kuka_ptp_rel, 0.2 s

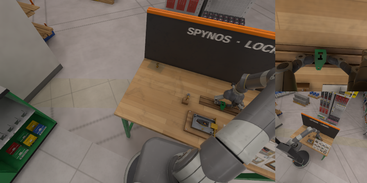R joints 36 59 11 84 -29 44 67, 607 -303 870, 0 -3 -100, -7 -100 3, 39, tips 0 -33 158, 30 124 157, 0 30 160, -30 125 157. Torso joints 879. Base. Head 17 58. Camera 6 177 1735, 51 16 -84, 29 -96 0

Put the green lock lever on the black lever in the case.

GRIP(25.8)
SET_thumb({thumb_x 0.0, thumb_y 9.9, thumb_z -0.1})
SET_middle({middle_x 0.0, middle_y -5.0, middle_z 0.1})
